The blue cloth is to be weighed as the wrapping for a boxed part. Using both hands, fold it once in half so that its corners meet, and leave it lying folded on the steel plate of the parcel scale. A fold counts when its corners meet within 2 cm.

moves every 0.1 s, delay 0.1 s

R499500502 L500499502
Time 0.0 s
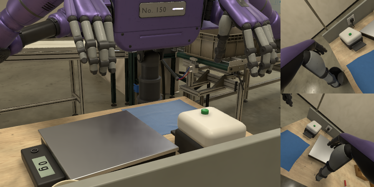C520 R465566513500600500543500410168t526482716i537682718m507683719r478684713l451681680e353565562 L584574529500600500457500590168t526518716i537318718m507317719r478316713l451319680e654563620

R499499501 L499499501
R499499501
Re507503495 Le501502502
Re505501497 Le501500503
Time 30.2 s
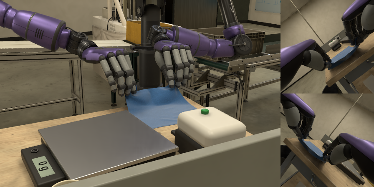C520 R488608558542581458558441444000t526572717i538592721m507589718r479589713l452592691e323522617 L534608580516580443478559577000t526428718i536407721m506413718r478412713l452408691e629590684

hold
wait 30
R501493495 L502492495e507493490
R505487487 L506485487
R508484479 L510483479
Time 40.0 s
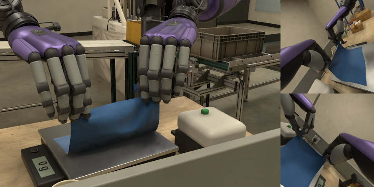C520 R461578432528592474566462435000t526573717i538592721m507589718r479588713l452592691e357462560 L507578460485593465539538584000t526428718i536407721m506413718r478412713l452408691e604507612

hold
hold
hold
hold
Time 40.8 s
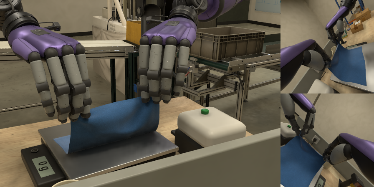C520 R461578432528592474566462435000t526573717i538592721m507589718r479588713l452592691e357462560 L506578460485593466539538584000t526428718i536407721m506413718r478412713l452408691e604507612

hold
hold
hold
hold
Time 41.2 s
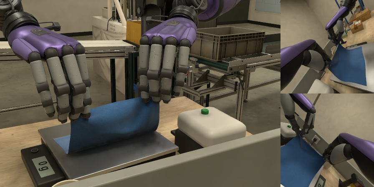C520 R461578432528592474566462435000t526573717i538592721m507589718r479588713l452592691e357462560 L506578460485593466539538584000t526428718i536407721m506413718r478412713l452408691e604507612

hold
hold
hold
hold
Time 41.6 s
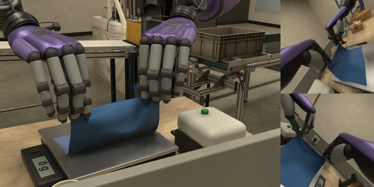C520 R461578432528592474566462435000t526573717i538592721m507589718r479588713l452592691e357462560 L506578460485593466539538584000t526428718i536407721m506413718r478412713l452408691e604507612

hold
hold
hold
hold
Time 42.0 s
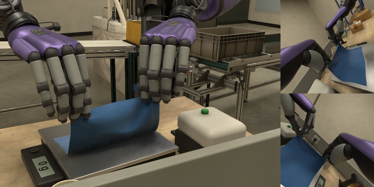C520 R461578432528592474566462435000t526573717i538592721m507589718r479588713l452592691e357462560 L506578460485593466539538584000t526428718i536407721m506413718r478412713l452408691e604507612

hold
hold
hold
hold
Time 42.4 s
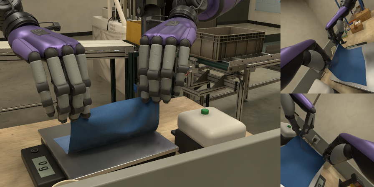C520 R461578432528592474566462435000t526573717i538592721m507589718r479588713l452592691e357462560 L506578460485593466539538584000t526428718i536407721m506413718r478412713l452408691e604507612

hold
hold
hold
hold
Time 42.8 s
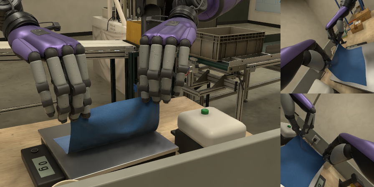C520 R461578432528592474566462435000t526573717i538592721m507589718r479588713l452592691e357462560 L506578460485593466539538584000t526428718i536407721m506413718r478412713l452408691e604507612

hold
hold
hold
hold
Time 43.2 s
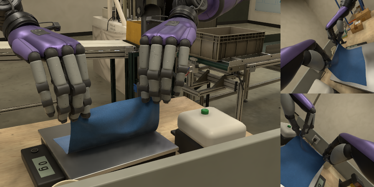C520 R461578432528592474566462435000t526573717i538592721m507589718r479588713l452592691e357462560 L506578460485593466539538584000t526428718i536407721m506413718r478412713l452408691e604507612

hold
hold
hold
hold
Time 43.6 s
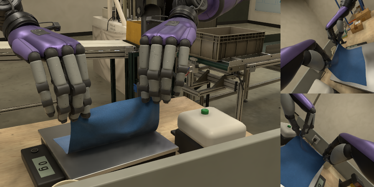C520 R461578432528592474566462435000t526573717i538592721m507589718r479588713l452592691e357462560 L506578460485593466539538584000t526428718i536407721m506413718r478412713l452408691e604507612

hold
hold
R495502508 L496503511
R491506515 L492507517
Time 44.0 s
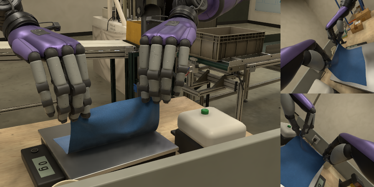C520 R461578432528592474566462435000t526573717i538592721m507589718r479588713l452592691e357462560 L506578460485593465539538584000t526428718i536407721m506413718r478412713l452408691e604507612

R487510520 L488512522
R485513522 L486516524
R485517522e500513498 L487520523
R486519521e505508494 L488523522
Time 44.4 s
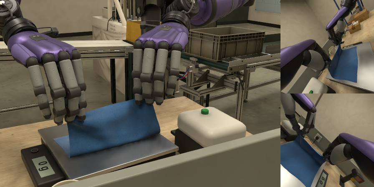C520 R455585442527592473566462435000t526573717i538592721m507589718r479588713l452592691e348468567 L501584469485592464538539584000t526428718i536407721m506413718r478412713l452408691e607515614

R488520519e510503490 L489523520
R490520517e515498486 L491522518
R491521514e520495481 L492522516
R493522512e525491477 L493524514
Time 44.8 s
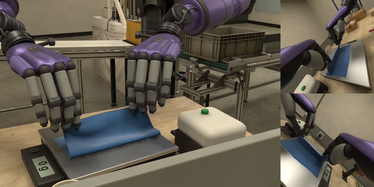C520 R451593448528592473566461435000t526573717i538592721m507589718r479588713l452592691e345471570 L497592475485592465538538584000t526428718i536407721m506413718r478412713l452408691e607521616

R495521510e529488474 L494521511
R496517508e530490473 L497518509
R498509505e528491475 L498510506500500500500
hold
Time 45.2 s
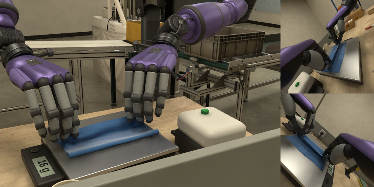C520 R449601451529592473565460436000t526573717i538592721m507589718r479588713l452592691e348470568 L495601478485592465539538584000t526428718i536407721m506413718r478412713l452408691e606527618

R500499502
hold
hold
hold
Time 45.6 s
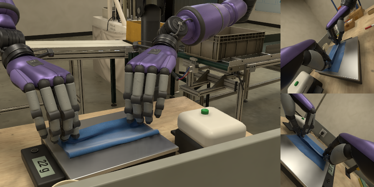C520 R449602451528592473566462435000t526573717i538592721m507589718r479588713l452592691e349468566 L495602478485592465538538584000t526428718i536407721m506413718r478412713l452408691e606528618

hold
R499500502 L500500503
L500501503
R499500502
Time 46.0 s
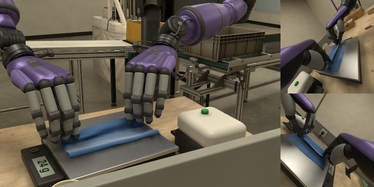C520 R450602452528592474566462435000t526573717i538592721m507589718r479588713l452592691e349468566 L495602478485592465539538584000t526428718i536407721m506413718r478412713l452408691e606528619

hold
L499499503
hold
R498498503e519494484 L498500504
R496499506e519492484 L497500507
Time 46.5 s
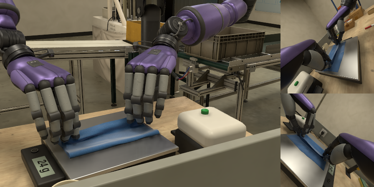C520 R450602452528592474566462435000t526573717i538592721m507589718r479588713l452592691e349468566 L495602478485592465538538584000t526428718i536407721m506413718r478412713l452408691e606529619

R495499507e518492485 L496499508
R496498507e519492484 L496499508
L497501506
hold
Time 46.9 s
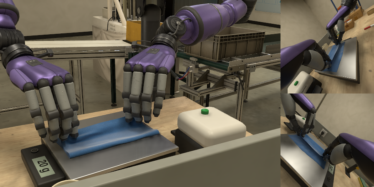C520 R448602454528592473566461435000t526573717i538592721m507589718r479588713l452592691e349466567 L494602481485592465538538584000t526428718i536407721m506413718r478412713l452408691e606529619

R499499502501500501500
hold
hold
hold
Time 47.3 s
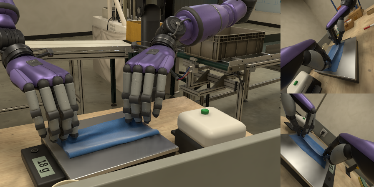C520 R448602454527593474566462435000t526573717i538592721m507589718r479588713l452592691e349466566 L494602480485592465539538584000t526428718i536407721m506413718r478412713l452408691e606529619

R498499501
hold
hold
L499499503
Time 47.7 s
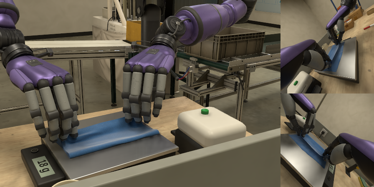C520 R448602454527593474566462435000t526573717i538592721m507589718r479588713l452592691e350466566 L494602480485592465539538584000t526428718i536407721m506413718r478412713l452408691e606529619

hold
hold
hold
hold
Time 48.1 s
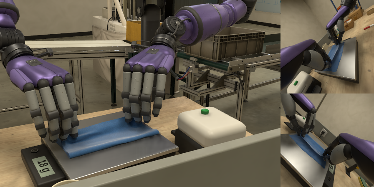C520 R448602454527593474566462435000t526573717i538592721m507589718r479588713l452592691e350466566 L494602480485592465539538584000t526428718i536407721m506413718r478412713l452408691e606529619

hold
hold
hold
hold
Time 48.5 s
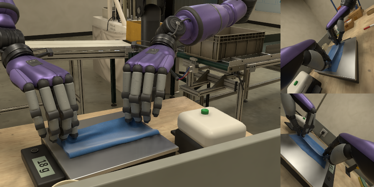C520 R448602454527593474566462435000t526573717i538592721m507589718r479588713l452592691e350466566 L494602480485592465539538584000t526428718i536407721m506413718r478412713l452408691e606529619

hold
hold
hold
hold
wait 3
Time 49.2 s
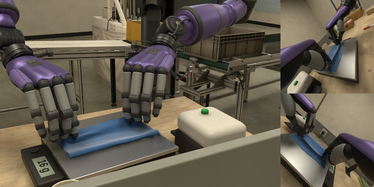C520 R448602454527593474566462435000t526573717i538592721m507589718r479588713l452592691e350466566 L494602480485592465539538584000t526428718i536407721m506413718r478412713l452408691e606529619

hold
hold
hold
hold
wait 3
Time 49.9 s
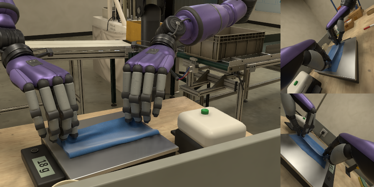C520 R448602454527593474566462435000t526573717i538592721m507589718r479588713l452592691e350466566 L494602480485592465539538584000t526428718i536407721m506413718r478412713l452408691e606529619

hold
hold
hold
hold
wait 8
